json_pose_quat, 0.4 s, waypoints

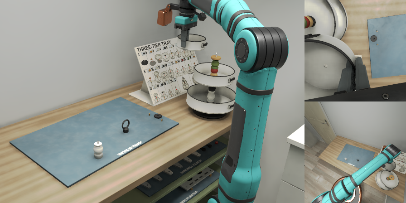R 584 154 1093, -1 1 -100, -81 59 1, 4. Camera -835 310 1497, 90 -2 -43, 0 -100 4
{"arm": {"position": [0.584, 0.154, 1.093], "rotation": [0.001, 0.453, -0.891, -0.006], "gripper": 0.004}}

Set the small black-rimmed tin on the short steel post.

{"arm": {"position": [0.586, 0.050, 1.098], "rotation": [0.002, 0.394, -0.919, 0.001], "gripper": 0.000}}
